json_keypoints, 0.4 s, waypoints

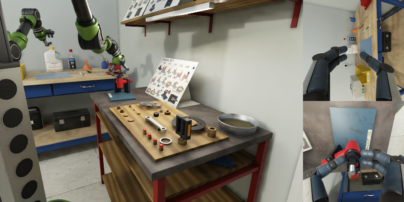R 666 -92 993, -1 1 -100, -70 71 1, 32, tips 0 -25 129, 12 24 130, -12 24 130. L 610 414 1241, 90 33 -30, -29 -10 -95, 30, tips 0 24 145, 12 -23 146, -12 -23 146. Base. Camera -504 -705 1223, 91 29 -30, 31 -95 1
{"right": {"points": [667.8, -92.6, 1112.9, 684.6, -110.4, 992.5, 648.1, -73.1, 993.2], "thumb": [0.0, -25.4, 129.5], "index": [11.5, 23.7, 130.0], "middle": [-11.5, 24.1, 130.4]}, "left": {"points": [502.7, 374.7, 1277.7, 603.0, 411.3, 1217.5, 617.3, 416.3, 1264.9], "thumb": [0.0, 24.0, 145.5], "index": [11.5, -22.9, 146.1], "middle": [-11.5, -22.9, 146.1]}, "base": [0.0, 0.0, 0.000]}

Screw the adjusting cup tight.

{"right": {"points": [667.1, -93.5, 1112.7, 690.6, -93.1, 992.7, 643.7, -93.3, 992.6], "thumb": [0.0, -24.6, 129.2], "index": [11.5, 19.4, 130.6], "middle": [-11.5, 19.2, 130.4]}, "left": {"points": [503.0, 374.4, 1277.6, 603.2, 411.0, 1217.2, 617.6, 416.0, 1265.1], "thumb": [0.0, 23.6, 145.4], "index": [11.5, -23.2, 146.2], "middle": [-11.5, -23.2, 146.2]}, "base": [-0.1, -0.1, 0.000]}
